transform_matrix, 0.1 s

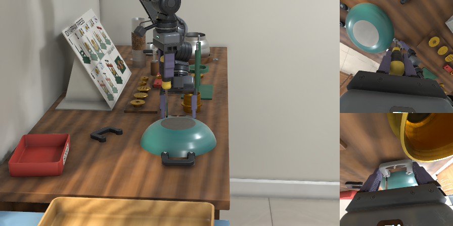R 70 -101 23, 26 43 -87, -86 51 0, 85. L 116 -93 174, 0 0 -100, -14 -99 0, 30. Base. Camera 904 1323 643, -46 -82 -35, -87 49 -1
right matrix: -0.437 -0.862 0.257 0.070 -0.747 0.507 0.429 -0.101 -0.500 -0.005 -0.866 0.023; gripper: 0.085
left matrix: 0.991 -0.135 0.003 0.116 -0.135 -0.991 0.002 -0.093 0.002 -0.003 -1.000 0.174; gripper: 0.030
base: 0.000 0.000 0.000

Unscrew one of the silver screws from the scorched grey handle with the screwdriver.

right matrix: -0.437 -0.862 0.257 0.070 -0.748 0.507 0.428 -0.101 -0.499 -0.005 -0.866 0.023; gripper: 0.075
left matrix: 0.941 0.338 0.001 0.115 0.338 -0.941 0.003 -0.092 0.002 -0.003 -1.000 0.171; gripper: 0.000
